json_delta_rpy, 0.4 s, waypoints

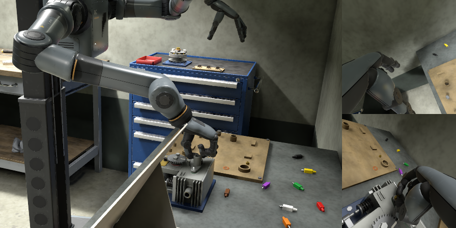R 539 -479 82, 4 3 -100, 97 24 5, 0, tips 17 35 108, 25 58 110, 6 44 75, -13 40 66. L 606 -12 363, 0 0 -100, -100 0 0, 96, tips 17 13 122, 29 -106 123, 6 -107 125, -18 -107 121. Base. Camera 523 -1417 522, -7 95 -32, 99 9 4

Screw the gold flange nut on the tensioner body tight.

{"right": {"position": {"x": 0.3, "y": 0.4, "z": 0.2}, "rotation": {"roll": 0.3, "pitch": -0.4, "yaw": 15.0}, "thumb": {"thumb_x": 0.8, "thumb_y": 6.4, "thumb_z": -3.1}, "index": {"index_x": -1.1, "index_y": -7.7, "index_z": -4.1}, "middle": {"middle_x": 0.0, "middle_y": 0.1, "middle_z": -2.5}, "ring": {"ring_x": 0.0, "ring_y": -0.1, "ring_z": -2.8}}, "left": {"position": {"x": 0.3, "y": -0.1, "z": -0.1}}, "base": {"forward": 0.0, "left": 0.0, "turn_left": -0.1}}
